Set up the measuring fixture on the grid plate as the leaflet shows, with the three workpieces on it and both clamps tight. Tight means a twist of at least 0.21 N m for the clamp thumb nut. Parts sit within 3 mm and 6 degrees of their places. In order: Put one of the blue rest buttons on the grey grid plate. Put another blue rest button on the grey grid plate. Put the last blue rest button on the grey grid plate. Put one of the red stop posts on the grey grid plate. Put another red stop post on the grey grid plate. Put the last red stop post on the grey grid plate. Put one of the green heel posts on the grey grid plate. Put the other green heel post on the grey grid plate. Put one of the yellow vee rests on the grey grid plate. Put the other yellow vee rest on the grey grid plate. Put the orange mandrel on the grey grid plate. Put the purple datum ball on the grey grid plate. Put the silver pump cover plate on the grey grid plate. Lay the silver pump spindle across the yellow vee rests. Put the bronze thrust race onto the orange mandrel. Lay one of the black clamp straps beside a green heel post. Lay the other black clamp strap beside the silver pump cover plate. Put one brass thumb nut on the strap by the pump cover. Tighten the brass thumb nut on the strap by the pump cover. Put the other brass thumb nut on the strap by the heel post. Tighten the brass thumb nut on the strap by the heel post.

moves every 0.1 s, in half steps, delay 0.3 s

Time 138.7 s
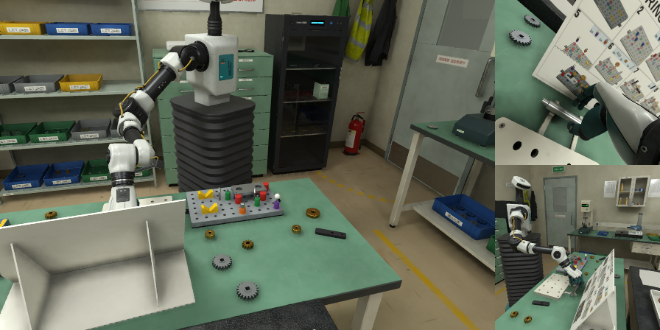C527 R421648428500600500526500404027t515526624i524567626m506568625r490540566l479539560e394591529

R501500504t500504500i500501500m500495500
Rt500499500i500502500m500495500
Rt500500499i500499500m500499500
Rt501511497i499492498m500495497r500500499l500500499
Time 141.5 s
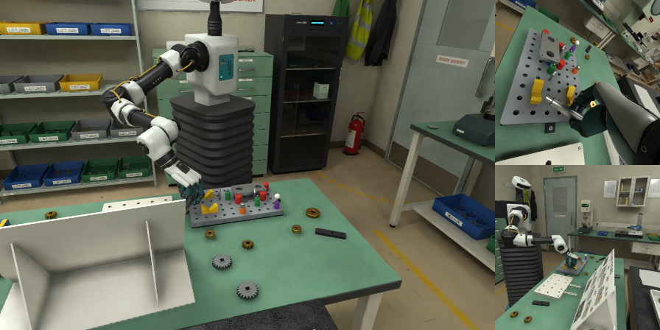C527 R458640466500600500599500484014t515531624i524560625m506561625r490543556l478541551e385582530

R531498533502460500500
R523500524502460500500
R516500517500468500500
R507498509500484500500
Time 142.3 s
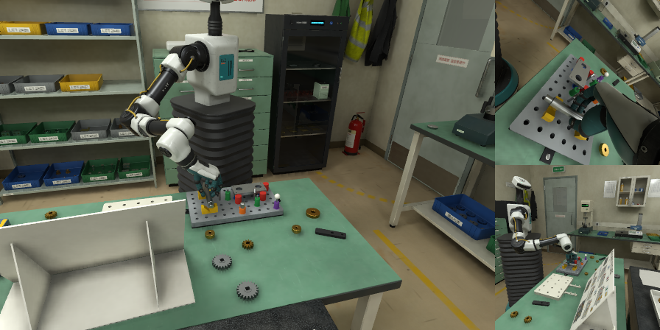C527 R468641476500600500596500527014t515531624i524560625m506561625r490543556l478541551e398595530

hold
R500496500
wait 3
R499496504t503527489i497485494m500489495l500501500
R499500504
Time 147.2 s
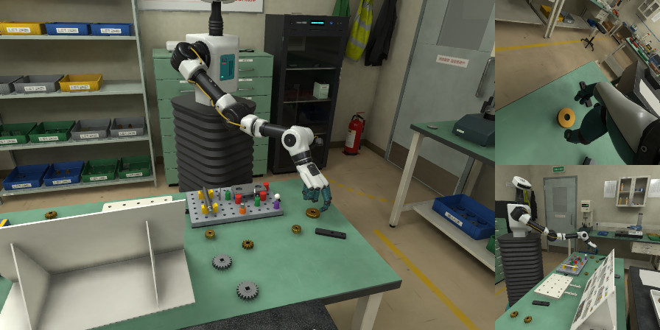C527 R558646470500600501558501418064t515507624i524586625m507586625r490540566l479539559e490596549

hold
hold
hold
R499514504t500505500i500495500m500495500
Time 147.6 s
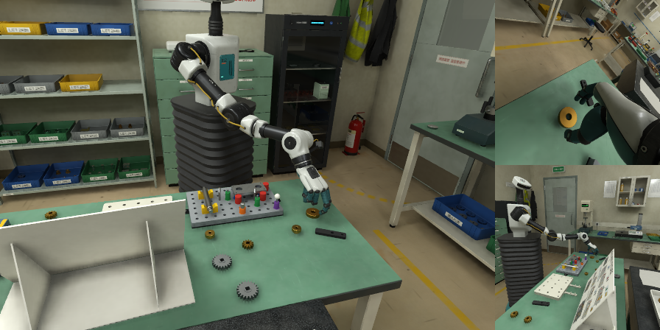C527 R558648470500600500558500418064t515507624i524586625m507586625r490540566l479539559e490596549

R501532506
R499534506t500505500i500495500m500495500
R499518504t500504500i500495500m500495500
R500506502t500504500i500495500m500495500
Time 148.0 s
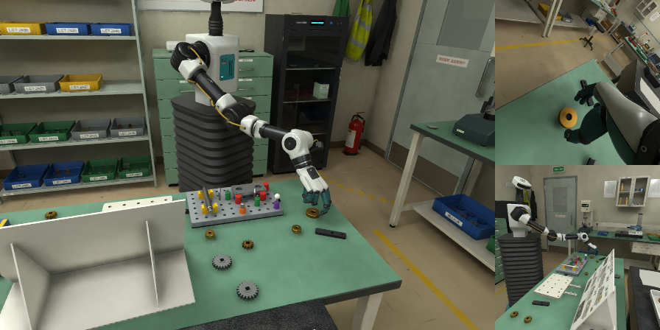C527 R558650471500600500558500418058t515510624i524583625m507583625r490540566l479539559e490596549

Rt500504500i500495500m500495500
Rt500504500i500495500m500495500
Rt500499500i500495500m500495500
Rt499500500i499500500m500499500
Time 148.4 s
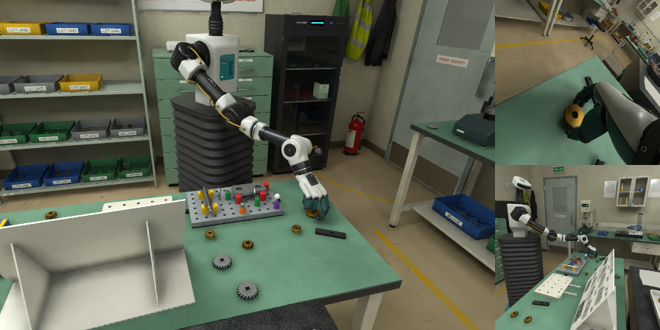C527 R558654471500600500558500418047t515515624i524577625m507577625r490540566l479539559e490595548

Rt500509499i499497500m500497499r500500499
Rt501520497i499494499m500494498r500500497l500500498
Rt502525495i499489498m499490497l501500497
Rt502522495r500500497
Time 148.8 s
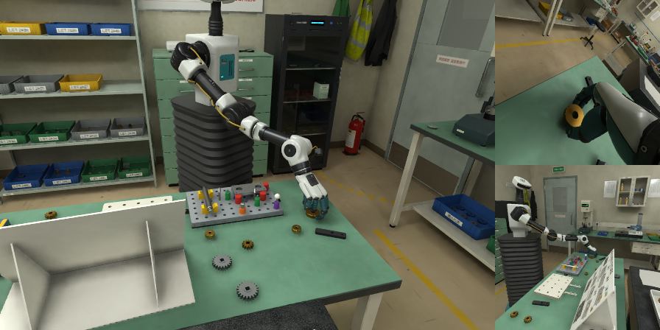C527 R558654471500600500558500418043t515515624i523574625m507574625r490540566l479539559e490595548

R495478503500508500500t502523495i499486497m500488497r500500497l501501498
R490448502500522500500r500500497l500500498
R474420498498530500500r500500497l500500498
R450406497498534500500
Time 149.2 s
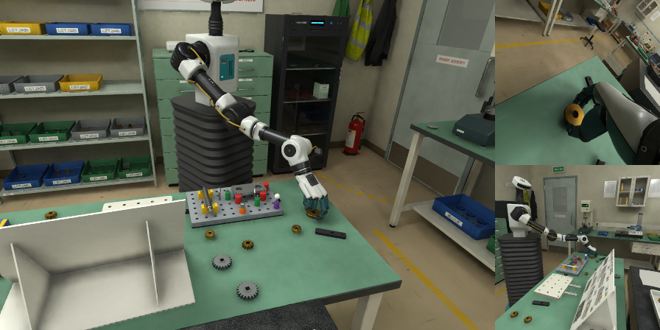C527 R558653471500600500556500417040t515518624i523574626m506573625r490540562l479540556e490596549

R422416494500536500500m499488496r500501497l500501498
R402432489500536500500
R391454488502536502500
R385470487502536502500r499501499l500501498
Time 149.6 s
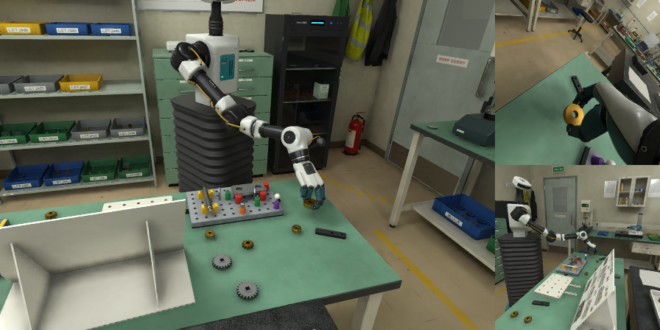C527 R549637470501600499536499407040t515518624i524573625m507573625r490540559l479540553e487601552

R383482486500536502500
R381492486500536502500
R383500486500536500500r500502499
R386506489500536500500
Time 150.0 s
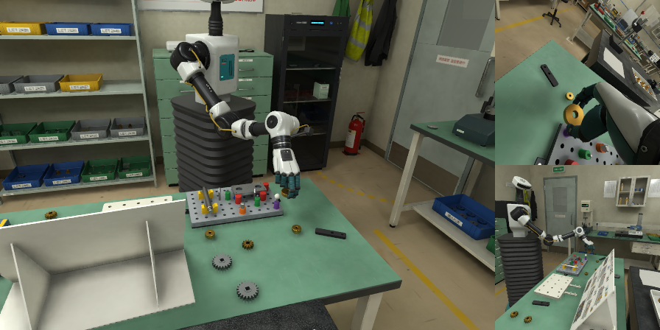C527 R529632467500600500515500401040t515518624i523573625m506573625r490541557l478541551e478609552

R400512491500536502500
R424514493500534502500
R452516495500528502500
R478514499
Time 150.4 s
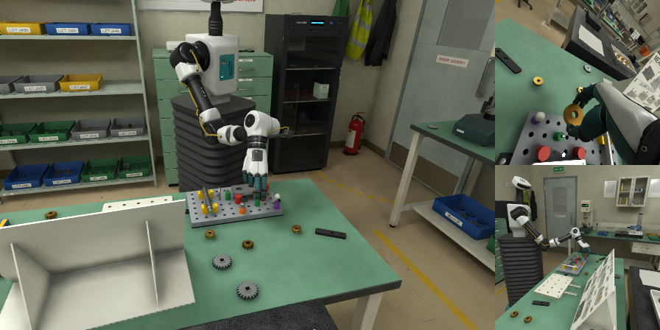C527 R504633464501600500487500401040t515518624i523573625m506573625r490543556l478542551e465615551

R496510501500504500500
R500506502
hold
hold
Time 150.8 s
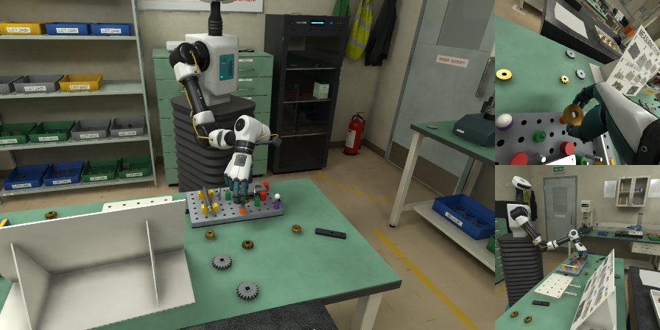C527 R497637463500600500474500403040t515518624i523573625m506573625r490543556l478542551e461617550

hold
R501498504
R499500508499500496500
R499504508
R497506506499500496500
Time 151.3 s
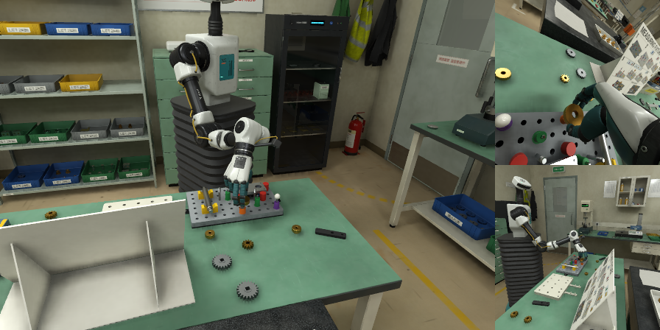C527 R497638463500600500474500403040t515518624i523573625m506573625r490543556l478542551e461617550

R499506504
R500508502
R502508502
R502508502
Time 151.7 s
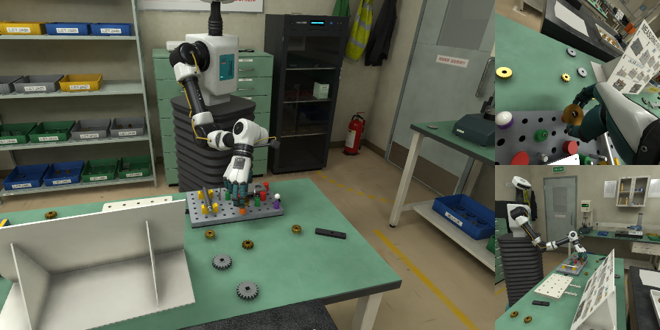C527 R497640464503600499474500403040t515518624i523573625m506573625r490543556l478542551e459618552

R499508504
R499508504
R500504502
R500500502
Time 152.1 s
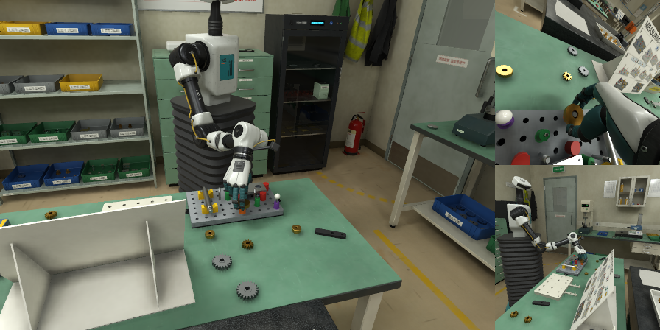C527 R497642464503600499474500403040t515518624i523573625m506573625r490543556l478542551e459619552

hold
hold
R500496502t500512498i499493499m500494499
R500494502t499500500i500499500m500499500
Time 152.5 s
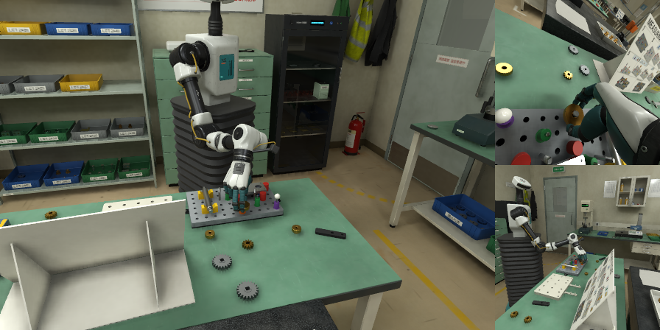C527 R497644464503600499474500403040t515518624i523573625m506573625r490543556l478542551e459619553

R500492502t500498500i500502500m500502500
R501488504t500497500i500504500m500504500
R501472504t500493500i500510500m500510500r500499502l500499501
R502458502i500508500m500508500r500497503l501498505
R500460502t500497500i500504500r500499505l500499504
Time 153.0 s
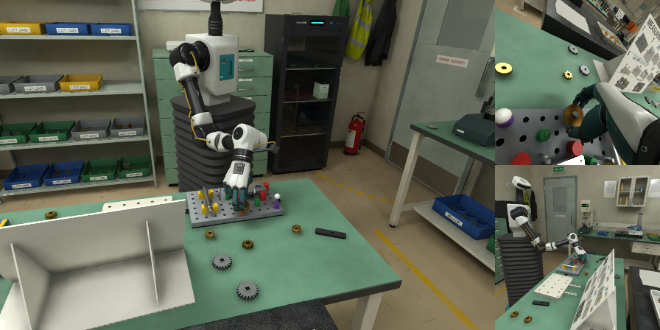C527 R497643464503600499474500403044t515515625i523575626m506574625r490543556l478542551e459619552

R500474502r500499503l500499503
Rt500501500r500500502l500499504
Rr500500502l501499504
Rr500500502
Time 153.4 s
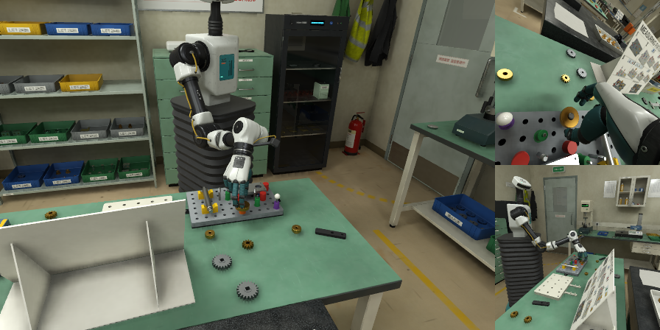C527 R497637464503600499474500403058t515510625i523583626m506583625r490541560l478540555e460617551

Rr500500502
Rr500500502l500500501
Ri500501500m500499500
Rt500495501i498507501m499488496
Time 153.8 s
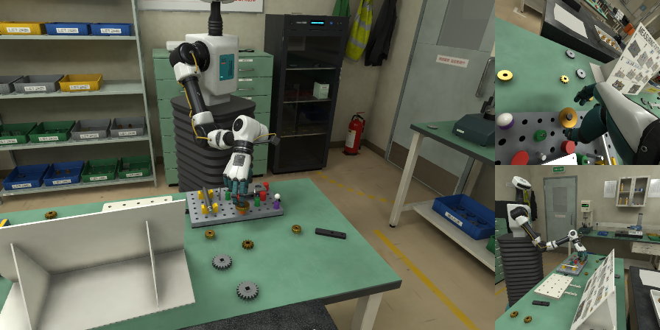C527 R497636464503600499474500403058t515510625i523583626m506583625r490541564l478539559e460617551

Rt500487500i495515500m499470480r500500501
Rt500481499i494517499m500465462
Rt500483498i494514497m501476460r500499501
Rr500499501
hold
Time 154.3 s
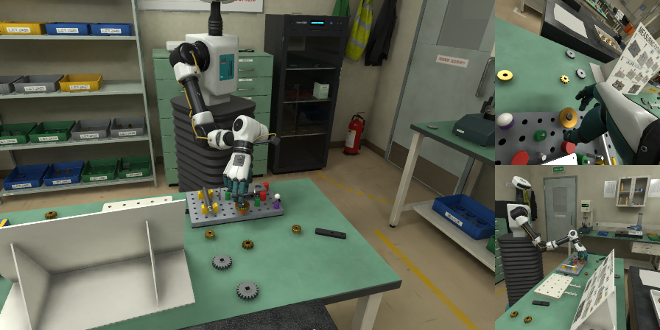C527 R497636464503600499474500403063t515497625i519598626m505552603r490541565l478539560e460617551

Rm500500495
Rm500501496
hold
hold
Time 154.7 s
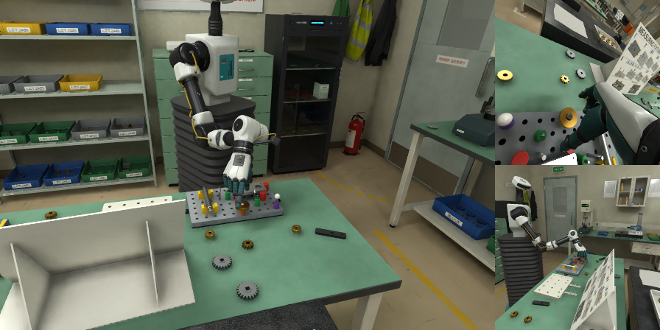C527 R497636464503600499474500403069t515488623i515601625m506543577r490540566l478539560e460617551

hold
R477484492500506502500t500514501i500492500
R450474480500510502500t500517500i500489500
R424474468500514500500t500514497i500490498
R407486462500514500500t500510491i500490488
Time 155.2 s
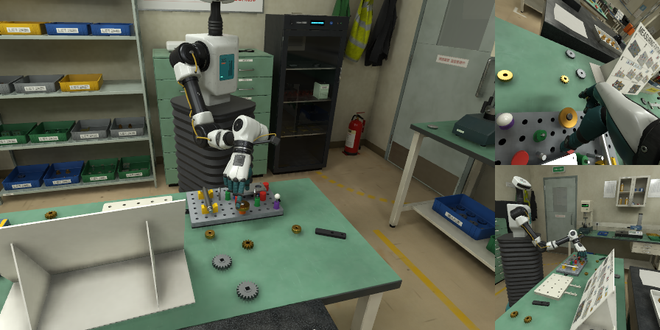C527 R494635463502600499472499404059t515496624i515596626m506544575r490540566l478539560e459617550

R399492459500514500500t501512484i501488482
R401494459500512502500t501511487i501490486
R407496462500514502500t500506495i500499498
R416498465500514502500t500503499i500498500m500500498r500500499l501500499
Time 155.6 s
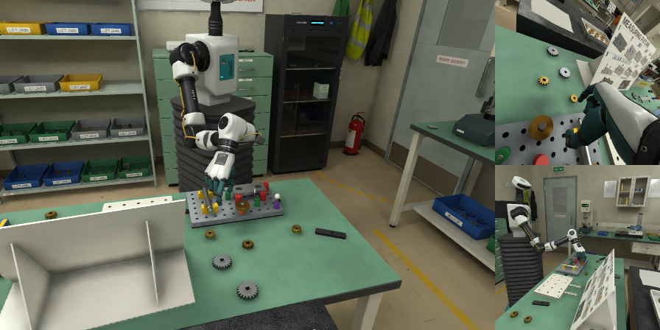C527 R478633456502600499464500407036t516511615i516581614m506544575r490540566l478539560e446616542

R433498474500514500500t500502498i500497498m500500499r500500501l501500500
R452498481500512500500i500497497
R475498492i500497499m500500501r500500501
R492496499500504502500t500503499i500496499m500499500r500500499
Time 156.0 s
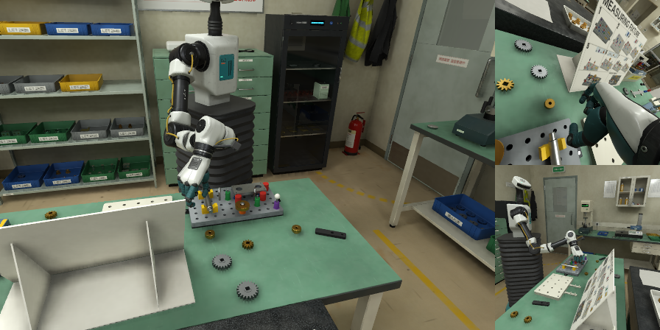C527 R461633448502600499455500411027t516518608i516576609m506544573r490540566l479539559e431613536

Rt500508498i501492497m500500497r500500497l500500498
Rt500501500i500498500m499500500r500500499l500501500
Ri499503501m500500501r500500501l500500501
Ri499504502m500500502 B501501496
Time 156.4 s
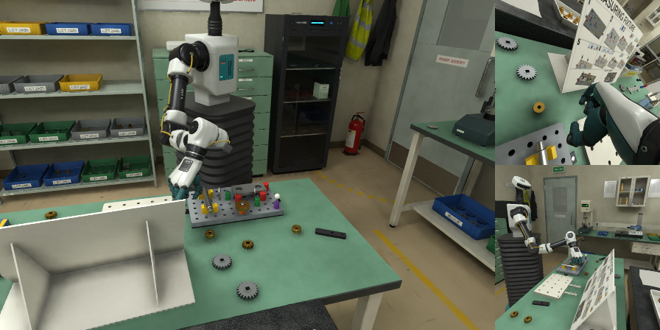C527 R458633447501600499452500412020t516522606i517570606m506543573r490540565l479539559e430612535

B505503483
B510506466
B515509450
B519511438
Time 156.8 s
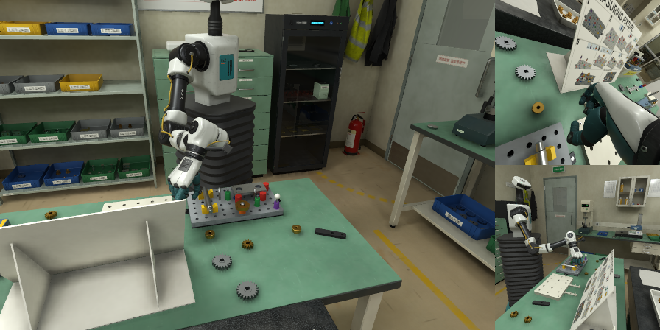C527 R455633447501600499450500413022t516521606i516573608m506544574r490540566l479539560e429612535

B521511433
B521511432
B519510438
B515509450
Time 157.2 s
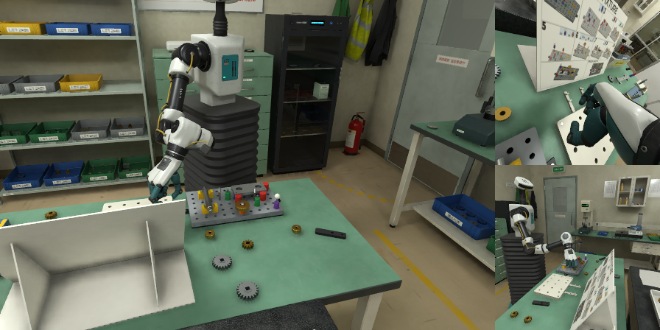C527 R432633449501600499435499424022t516521606i516573608m506544574r490540566l479539560e423612540

B510506465
B505503483
hold
hold
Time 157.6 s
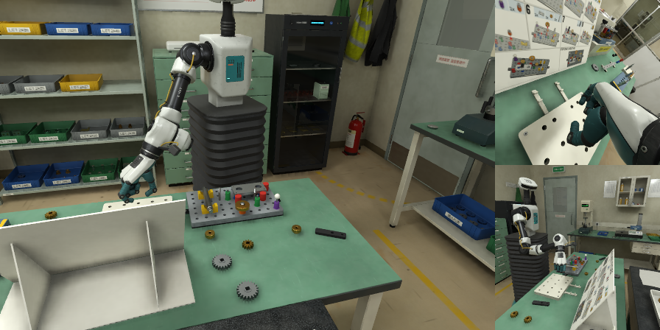C527 R416633452501600499426500433022t516521606i516573608m506544574r490540566l479539560e418612545

hold
hold
R470498500500506500500
R434502498500510500500
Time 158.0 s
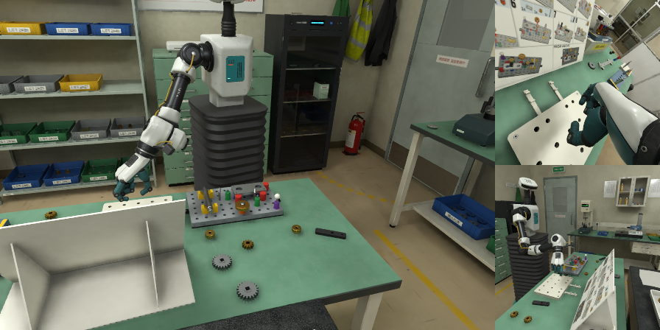C527 R415633452501600499425500433022t516521606i516573608m506544574r490540566l479539560e418612545

R402506495500514500500
R389510496500514500500
R384516495500514500500
R387520495500514502500
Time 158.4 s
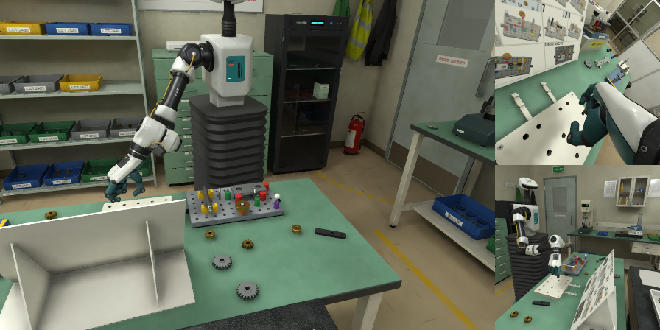C527 R404634451501600499422500438022t516521606i516573608m506544574r490540566l479539560e410608545

R396532494500514502500
R408542496500514500500
R436548496500514500500
R464548499500512502500
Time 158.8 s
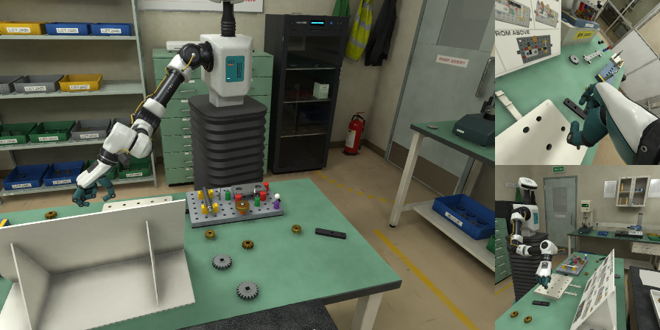C527 R381640450500600500416500446022t516521606i516573608m506544574r490540566l479539560e399602545

R490538500500508502500
R500520502
R504508503
R503504505
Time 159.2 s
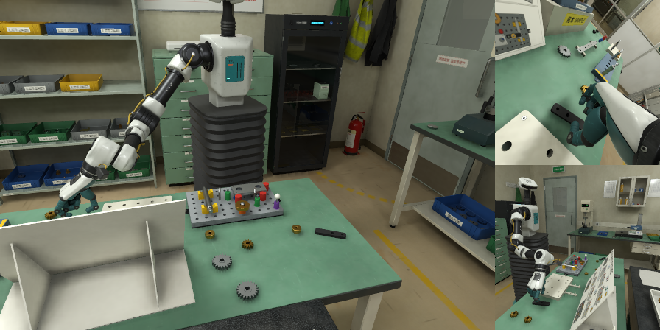C527 R371650449500600500412500453022t516521606i516573608m506544574r490540566l479539560e401602543

hold
hold
hold
R502518502t501505500i501495500
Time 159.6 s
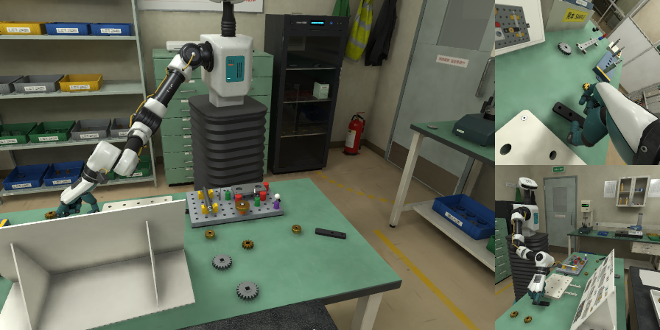C527 R371652450500600500412500453022t516521606i516573608m506544574r490540566l479539560e402602543

R502538502
R503538505i501495500
R502520502i500495500
R502506502t500501500i500495500
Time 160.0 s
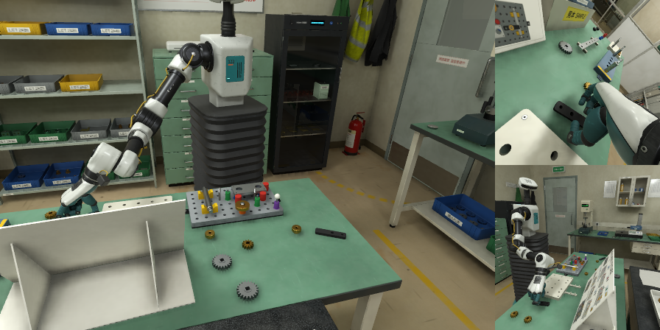C527 R371657450500600500412500453016t517525606i517569608m506544574r490540566l479539560e404603543

Rt500502500i500495500
Rt501503500i501495500
Rt500504500i500501500
Rt500501500i500499500
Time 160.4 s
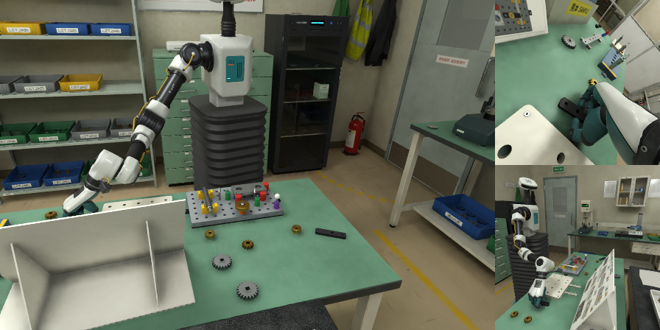C527 R371659449500600500412500453011t517527606i518563608m506543574r490540566l479539560e405604542

Rt500502499i500496499m500500499r500500499l500500499
Rt500505498i501492497m500500497r500500497l500500497
Rt501507497i502491496m500500497l501500497
Rm500500497r500500497l501501497
R507484505500494500500t501508497i502490496m500500497r500500497l501501497
R523460509500480500500m500500497r500500497
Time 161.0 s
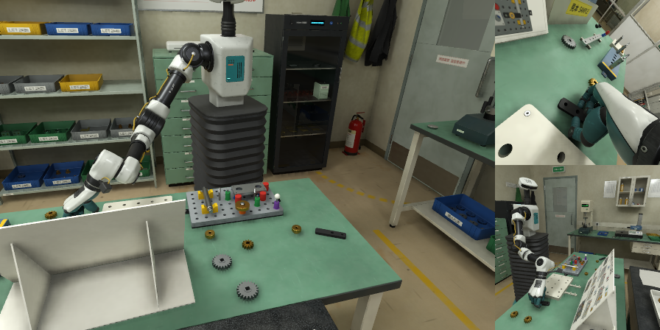C527 R371659450500600500412500453009t517529606i518562608m506544571r490540564l479539557e405604542

R546442515500470500500m500500497r500500497l500500498
R573438525500466500500
R592444532500464500500t500508496m500500497r500501497l500500498
R602454534500464500500
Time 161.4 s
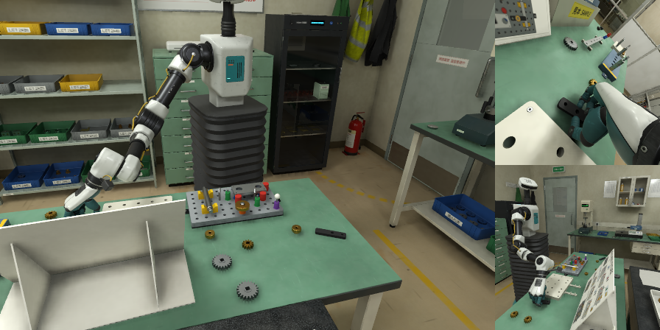C527 R374655450500600500416500446008t518530607i519562608m506544568r490540560l479540555e399604547

R604464534500466500500m500500497l500501498
R608468532500466498500m500501498r499501499
R608472532502464498500
R608476534502464500500
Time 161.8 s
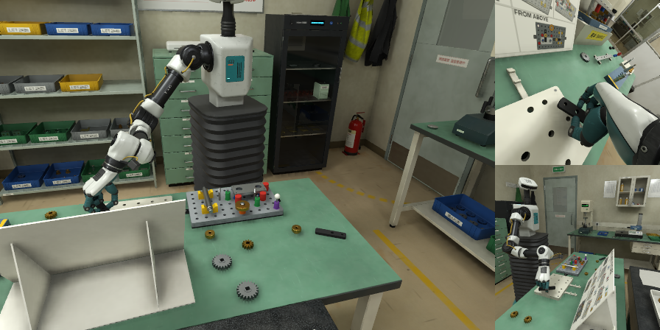C527 R395645457499600499434499425008t518530607i519562609m506544564r491541557l479540552e395606555

R608478534500464500500m500501499r500502499l500501499
R612480535500464498500
R608482532500466498500
R610484533500466500500
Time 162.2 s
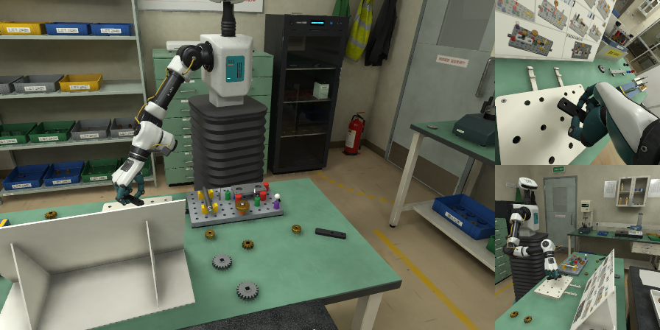C527 R417640464499600500454499411009t518530607i519562609m506545563r490542557l478541551e401613559

R606484534500466500500
R608486534500466500500
R608488534500466500500
R608490534502466500500
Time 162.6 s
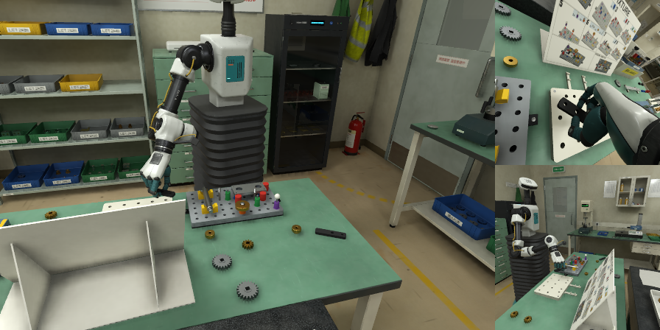C527 R436638469499600500474500403009t518530607i519562609m506545562r490543556l478542551e418622563

R606490534500466498500
R602494534500466498500
R589498529500464500500
R569500523500466500500
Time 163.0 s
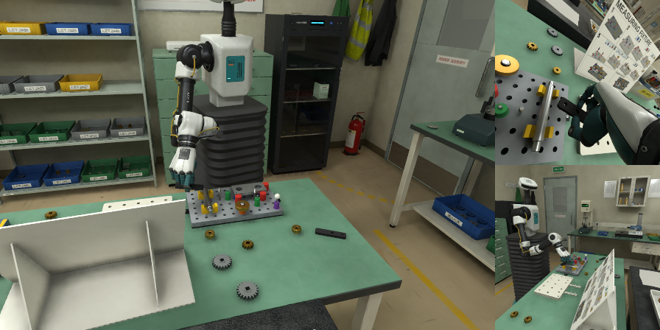C527 R458636476499600500498500400009t518530607i519562609m506545562r490543556l478542551e440626567

R544506515500472500500
R521510509
R505510505
R502506502500500498500
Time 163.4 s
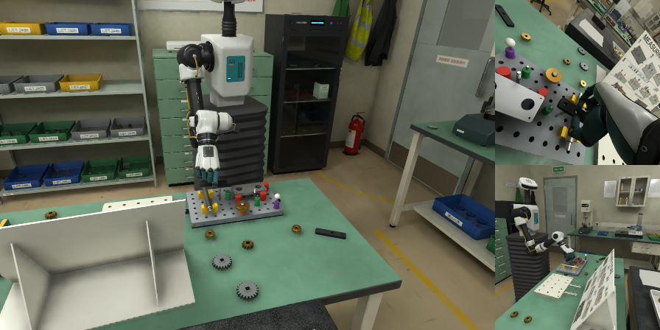C527 R476637481499600500524500403009t518530607i519562609m506545562r490543556l478542551e453627572

R502502502
hold
hold
hold
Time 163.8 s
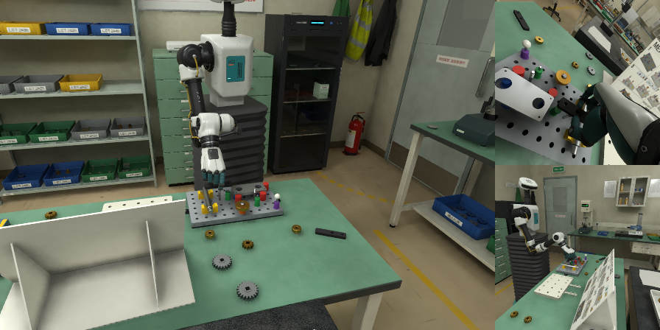C527 R476639481500600500526500403009t518530607i519562609m506545562r490543556l478542551e452627573

R500498502
R500502502500498500500
R500504502
R500506502
R502506502
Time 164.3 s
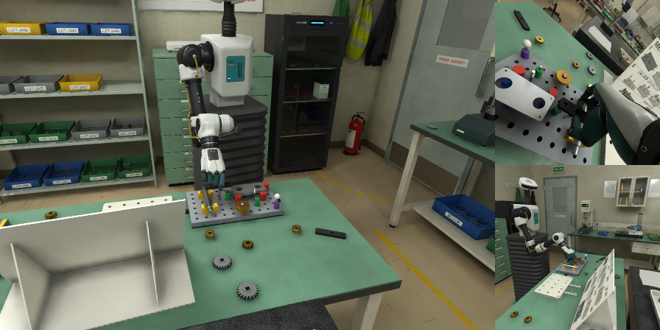C527 R476640481500600500526500403009t518530607i519562609m506545562r490543556l478542551e452627573

R501508504
R502506502
R502506502
R502506502
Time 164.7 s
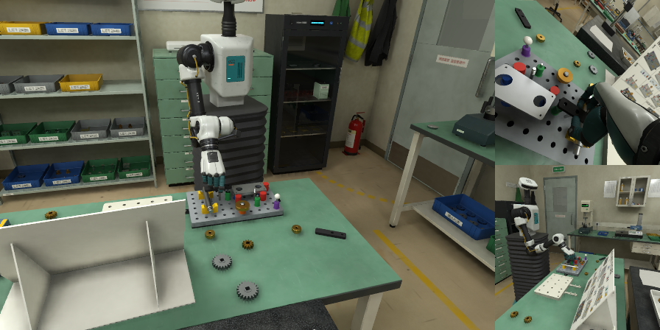C527 R476642482500600500527500404009t518530607i519562609m506545562r490543556l478542551e451627574

R500508502
R500508502
R502508502
R502506502
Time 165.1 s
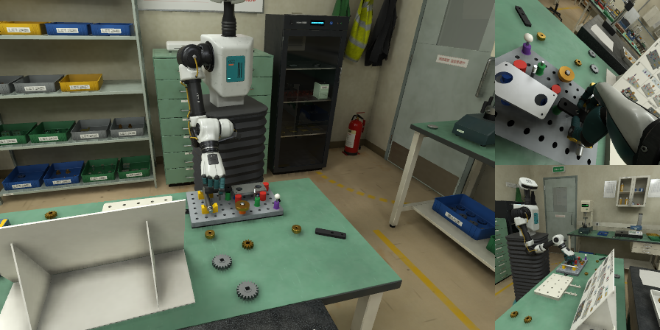C527 R476644481500600500527500404009t518530607i519562609m506545562r490543556l478542551e451628574

hold
hold
hold
Rt500506497i501492496
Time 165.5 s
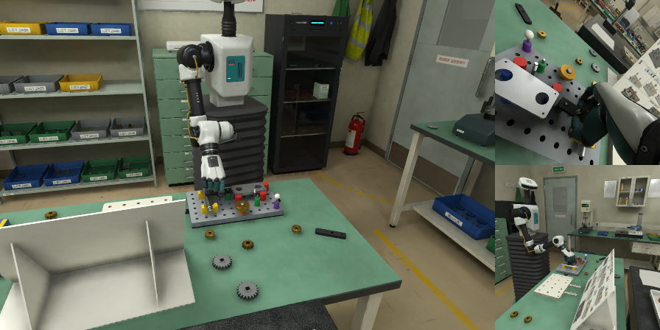C527 R476646481500600500527500404009t518530607i519562609m506545562r490543556l478542551e450628575

R502496502t500502499i500497499
R502494502t500499500i500501500
R502488502t500496500i500503500
R502468502t500494500i500505500
R502448502t499490501i499511499m500499505r500498504l500499504
R502444502t499494500i499508499m500499506r500499503l500499503
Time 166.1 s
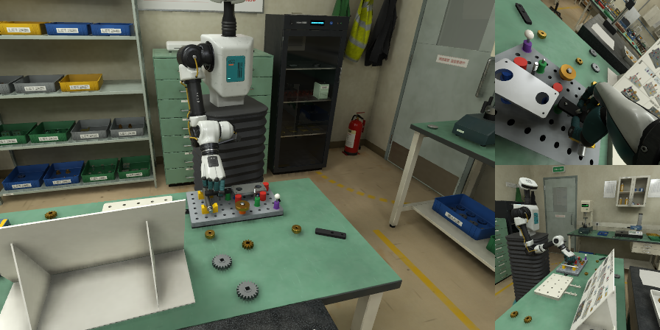C527 R476645482500600500527500404012t518528607i518564609m506545562r490543556l478542551e451628575

R502452500t499498499i499504499m500500506r500498507l501498505
R500470502m500500506l500500503
Ri499500500m500499505r500500504l500500503
Rm500499504r500500502l500500502
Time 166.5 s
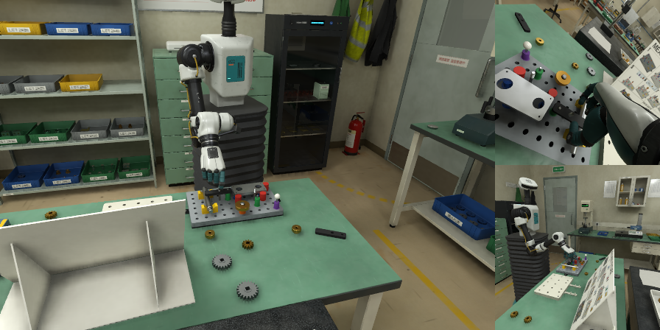C527 R476636482500600500527500404024t517520607i517573608m506544568r490541560l478540554e453626571

Rr500500502
Rl500500501
Rl501500501 B501502499
B504510496
B508521492
